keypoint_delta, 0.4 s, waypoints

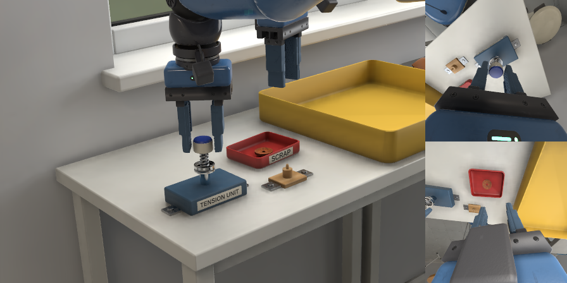R 104 328 1169, 0 100 0, 54 0 84, 44. L -36 378 1000, 0 100 0, -100 0 8, 37. Base. Camera 472, -2 35 94, 100 5 0

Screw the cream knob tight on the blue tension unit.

R500500500500500500500500500 L500499500517500454482500544 B500500500
